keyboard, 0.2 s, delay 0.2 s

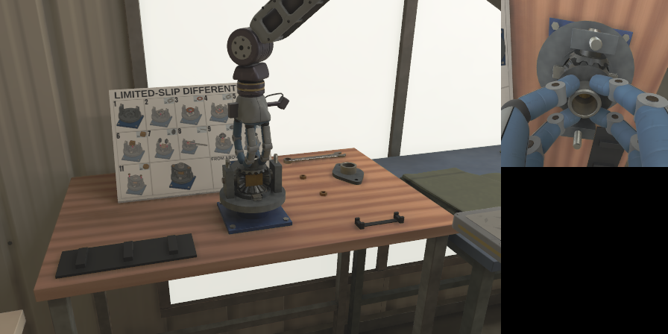R -3 350 931, -1 100 1, 42 1 -91, 9, tips 19 -12 146, 18 13 146, -18 12 146, -18 -12 146. Base. Camera 496, -1 37 93, 100 2 0

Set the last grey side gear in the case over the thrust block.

> z8 thumb -1 -6 0 index 0 4 0 middle 0 5 0 ring 0 -6 0
